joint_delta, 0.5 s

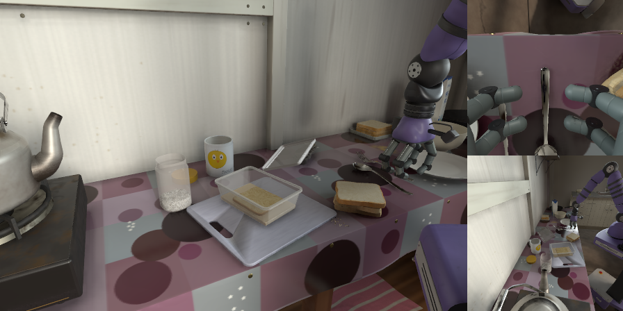R joints -13 27 14 124 -12 30 -100, 416 166 46, 0 0 -100, -72 69 0, 42, tips 18 -30 132, 18 28 131, -18 28 131, -18 -28 131. Torso joints 501. Camera -332 322 374, 86 34 -38, 36 -93 -3

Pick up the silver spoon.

R494516492503493481511484t500508499i500492500m500492500r500509500
